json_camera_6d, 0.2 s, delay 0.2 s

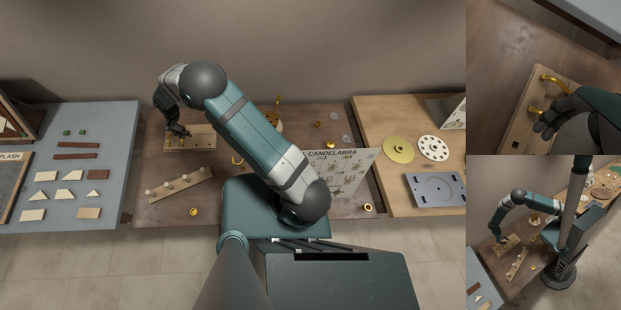R -224 -95 870, 57 46 68, -76 -1 65, 29, tips 15 25 124, 24 69 125, 6 69 125. Base. Head 0 69. Camera 898, 0 -36 -93
{"arm": {"position": [-0.224, -0.095, 0.870], "rotation": [-0.307, 0.887, -0.346, -0.759, -0.009, 0.651], "gripper": 0.029, "thumb": [0.015, 0.025, 0.124], "index": [0.024, 0.069, 0.125], "middle": [0.006, 0.069, 0.125]}, "base": [0.000, 0.000, 0.000], "head": [0.000, 1.200]}

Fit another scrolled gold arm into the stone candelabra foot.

{"arm": {"position": [-0.267, -0.096, 0.892], "rotation": [-0.122, 0.926, -0.356, -0.794, 0.124, 0.595], "gripper": 0.030, "thumb": [0.015, 0.024, 0.124], "index": [0.023, 0.070, 0.125], "middle": [0.006, 0.069, 0.125]}, "base": [0.000, 0.000, 0.000], "head": [0.000, 1.198]}
